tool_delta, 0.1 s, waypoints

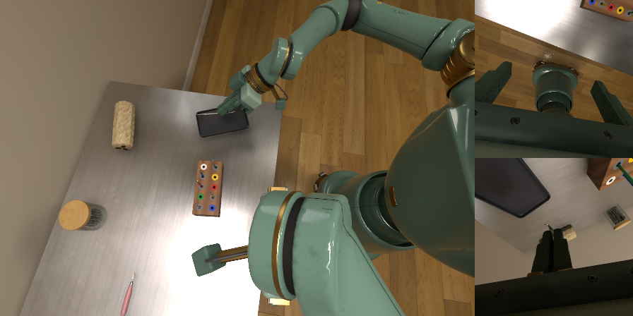R -49 577 329, -70 69 -19, -1 -27 -96, 3. L 48 400 -5, 0 100 0, 3 0 100, 110. Camera 700, -1 95 31, 100 2 0

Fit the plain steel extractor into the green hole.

R490515495502502518497 L500500500
